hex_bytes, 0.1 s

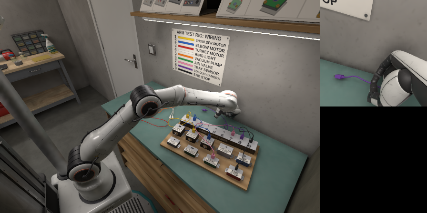R 335 691 786, -20 94 28, 81 0 58, 0, tips 24 58 154, 27 72 156, 9 64 89, -14 61 79, -31 59 72. Base. Camera 731, -4 60 80, 100 7 0

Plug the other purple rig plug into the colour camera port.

76A81B834800800800FFE800800800800800800800800800800800800800800800800800800
